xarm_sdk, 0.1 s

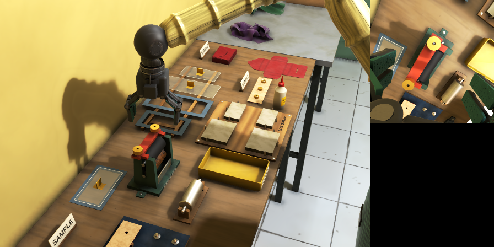R 780 -19 195, 0 0 -100, -97 -26 0, 112. Camera 311 946 931, 30 -76 -58, -93 -37 0
arm.set_servo_cartesian([779.8, -18.6, 194.7, -179.9, -0.1, -74.9])
arm.set_gripper_position(850)

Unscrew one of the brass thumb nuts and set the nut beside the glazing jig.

arm.set_servo_cartesian([803.1, -42.2, 189.4, -179.8, -0.6, -87.4])
